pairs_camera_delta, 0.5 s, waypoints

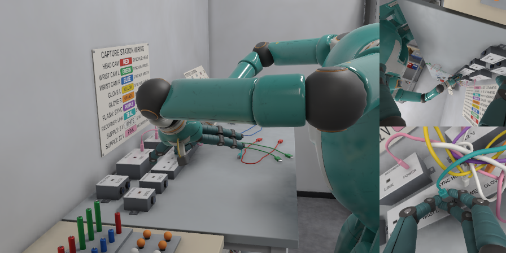R -40 84 1448, -61 69 39, 57 5 82, 0, tips 0 -10 144, 12 18 147, -12 -4 141. L 17 62 904, 33 48 82, -94 24 24, 126, tips 0 101 126, 12 -102 129, -12 -102 128. Base. Camera 1275, -3 -97 -24

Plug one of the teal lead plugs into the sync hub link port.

R: position x=+1 y=-16 z=+1 rotation rx=-5.2 ry=+1.6 rz=+1.6 grip=+23 thumb thumb_x=+0 thumb_y=-11 thumb_z=+1 index index_x=+0 index_y=+2 index_z=-1 middle middle_x=+0 middle_y=+22 middle_z=+5 | L: position x=+0 y=+0 z=+0 thumb thumb_x=+0 thumb_y=+1 thumb_z=+0 index index_x=+0 index_y=+0 index_z=+0 middle middle_x=+0 middle_y=+0 middle_z=+0 | base forward=+0 left=+0 turn_left=+0.0
